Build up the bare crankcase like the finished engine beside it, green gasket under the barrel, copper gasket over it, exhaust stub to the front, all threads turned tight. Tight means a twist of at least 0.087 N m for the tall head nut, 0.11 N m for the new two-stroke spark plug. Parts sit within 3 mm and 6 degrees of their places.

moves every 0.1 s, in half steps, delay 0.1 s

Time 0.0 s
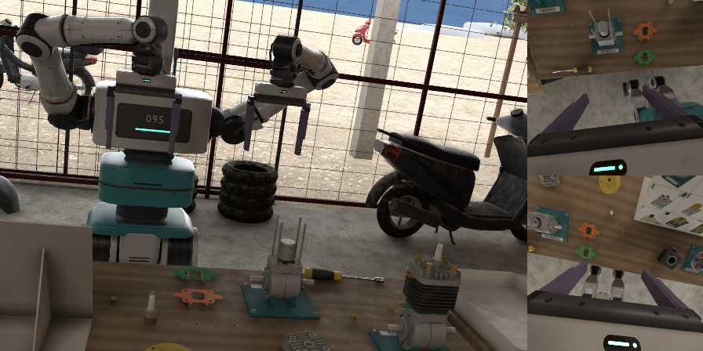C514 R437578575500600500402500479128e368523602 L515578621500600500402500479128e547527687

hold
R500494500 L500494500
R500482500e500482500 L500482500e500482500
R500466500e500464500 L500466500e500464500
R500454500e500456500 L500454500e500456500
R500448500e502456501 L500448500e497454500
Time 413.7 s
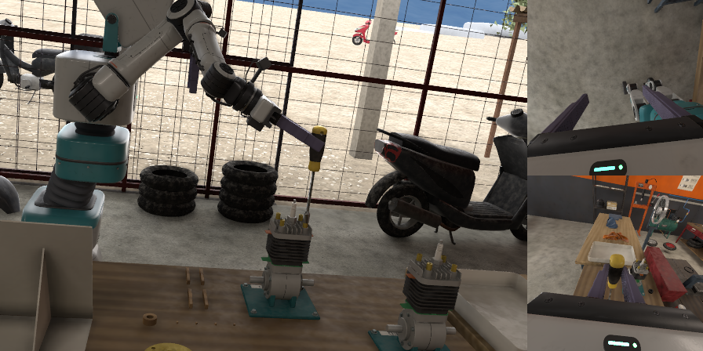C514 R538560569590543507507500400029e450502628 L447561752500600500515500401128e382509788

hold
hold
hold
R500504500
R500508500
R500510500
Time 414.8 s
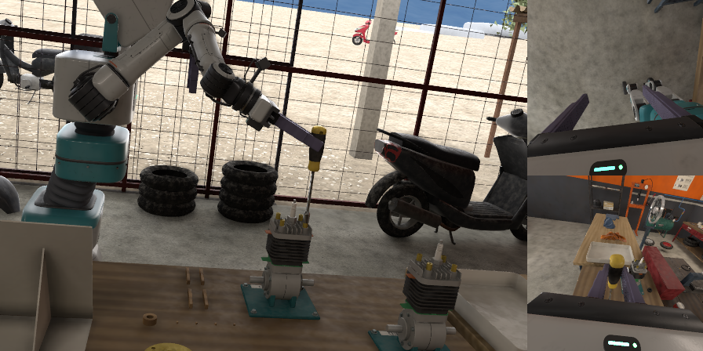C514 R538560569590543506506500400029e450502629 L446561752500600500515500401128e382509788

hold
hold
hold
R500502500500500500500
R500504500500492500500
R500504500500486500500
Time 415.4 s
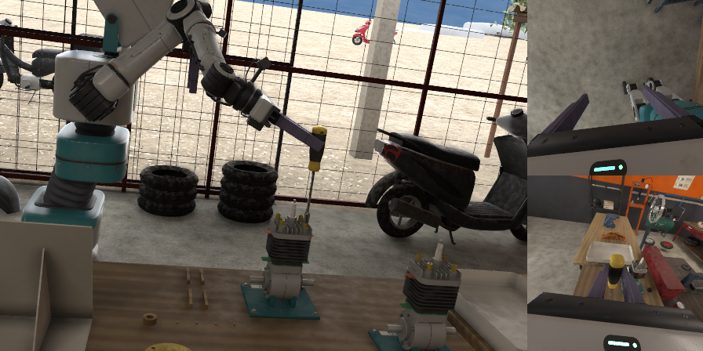C514 R538561569590543506507500400029e450502629 L446561752500600500515500401128e382509788

R500502500502482501500
R500500500500482500500
R499504502500484500500
R499506502500486500500
R499508502
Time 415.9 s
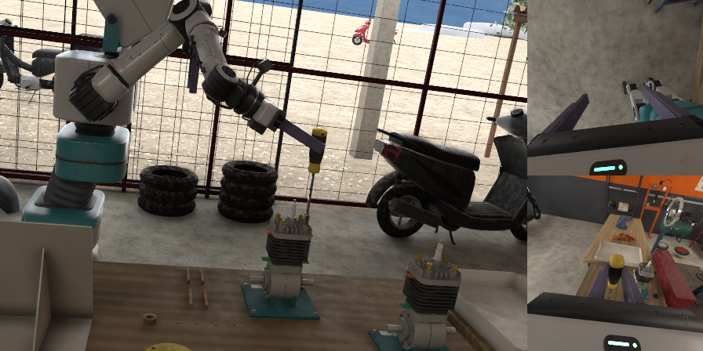C514 R538561569588543520522500402029e453502620 L446561752500600500515500401128e382509788

hold
hold
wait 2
Re495492490
Re475472471
R500508500e456458450
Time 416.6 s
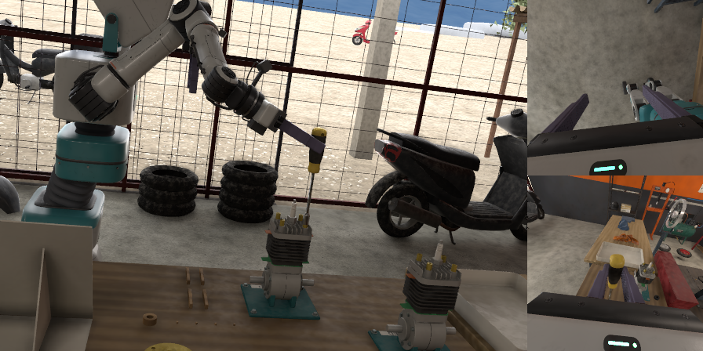C514 R538561569588543521524500403029e453501618 L446561753500600500515500401128e382509788

Re448456441
Re446460436
Re445468432
Re446474428
Re445482425
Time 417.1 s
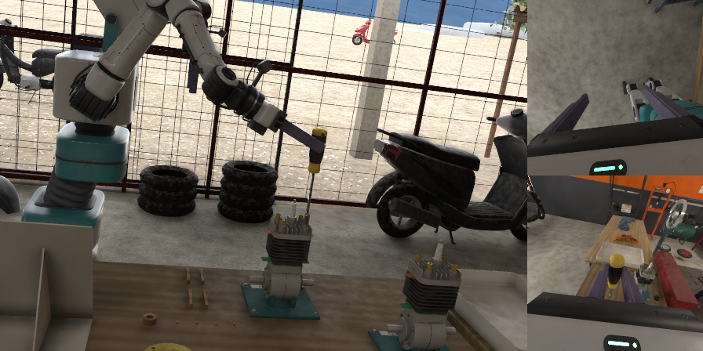C514 R538561569588543522524500403029e439491602 L446561753500600500515500401128e382509788

Re447490424
R499508502500502503500e454496440
R500508500500518503500e481490504
R500504500502536501500e512486586
R499498502499552502500e535494660
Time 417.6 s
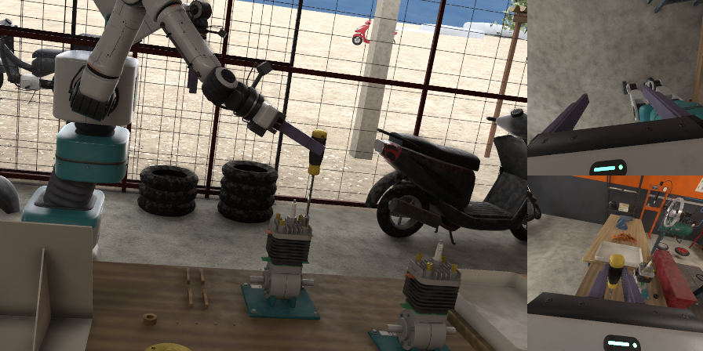C514 R538563569589543517518500402029e428487589 L446561752500600500515500401128e382509788

R498498499499558502500e540516688
R497498497500546500500
R497498500500528500500e513524590
R497498500500522500500
R497498500500522500500
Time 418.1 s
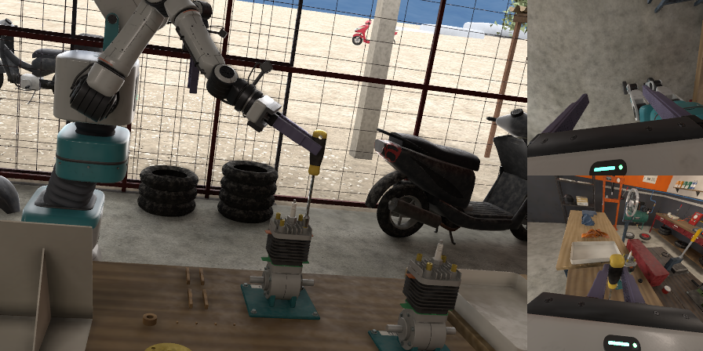C514 R538563569588544482480500402029e435490625 L447561752500600500515500401128e382509788

R497498500500522500500
R497498500500520500500
R497498500500514500500
hold
R497498500500506500500
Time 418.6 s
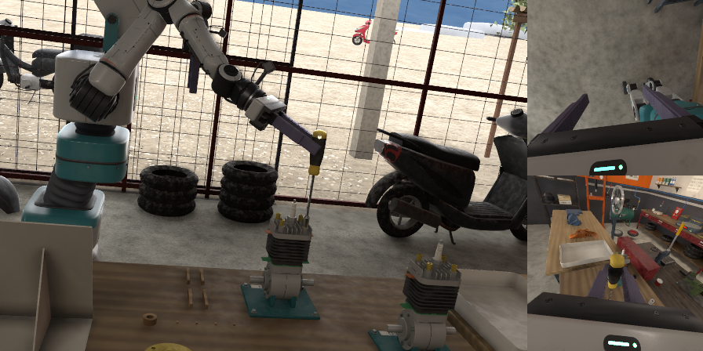C514 R538563568585544470467500406029e436494634 L447561752500600500515500401128e382509788

hold
hold
R499496502500496500500
R497494503500488500500
R499492502500488500500
R498492499e491488477
